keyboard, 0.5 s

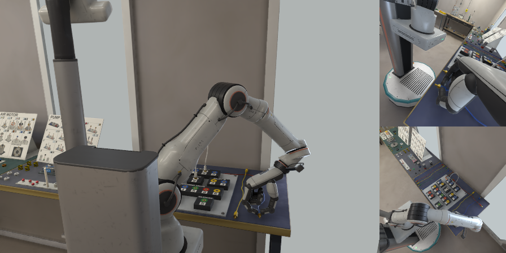R 254 611 944, -8 96 -26, -99 -5 12, 0, tips 25 51 154, 26 78 157, 9 62 100, -14 58 89, -30 57 80. Base. Camera 1477, -1 26 97, 100 2 0

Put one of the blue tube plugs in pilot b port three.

> a20 r16 w59 i19 q2 l2 thumb 0 4 -2 index 1 -3 -2 middle 0 1 -3 ring 0 1 -2 little 0 1 -3
